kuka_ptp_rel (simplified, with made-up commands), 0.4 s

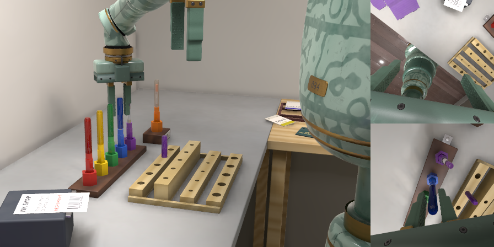R joints 74 -9 106 82 82 82 161, 412 -473 932, -1 0 -100, -99 -14 1, 23. L joints 84 6 -84 102 124 -120 136, 346 -42 1139, 0 0 -100, 0 -100 0, 110. Torso joints 474. Base. Camera 506 709 1238, -20 -94 -28, -98 21 2

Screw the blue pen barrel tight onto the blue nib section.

R: PTP_REL {A1 0.32, A2 -0.30, A3 0.13, A4 0.84, A5 0.34, A6 -0.33, A7 -6.43}
R: GRIP(22.2)
L: PTP_REL {A1 -0.03, A2 -0.03, A3 0.00, A4 -0.08, A5 -0.02, A6 0.00, A7 -0.05}
